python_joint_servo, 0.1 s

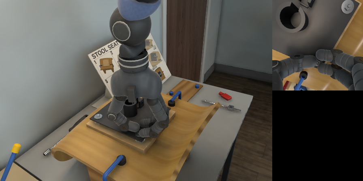R joints -3 125 0 131 -64 24 -15, 491 -522 231, -1 0 -100, -88 47 1, 0, tips 0 -13 158, 15 6 158, -15 11 161. Torso joints 600. Base. Camera 601 -107 625, -21 -81 -54, -95 29 -7
arm.servo_j([-0.055, 2.186, 0.002, 2.280, -1.113, 0.419, -0.262])
arm.gripper.move(0.000)
arm.move_thumb(0.000, -0.013, 0.158)
arm.move_index(0.015, 0.006, 0.158)
arm.move_middle(-0.015, 0.011, 0.161)
torso.move(0.600)
base.move(0.000, 0.000, 0.000)

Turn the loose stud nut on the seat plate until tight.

arm.servo_j([-0.047, 2.173, 0.011, 2.287, -1.134, 0.417, 0.150])
arm.move_thumb(0.000, -0.008, 0.156)
arm.move_index(0.015, 0.006, 0.157)
arm.move_middle(-0.015, 0.006, 0.157)
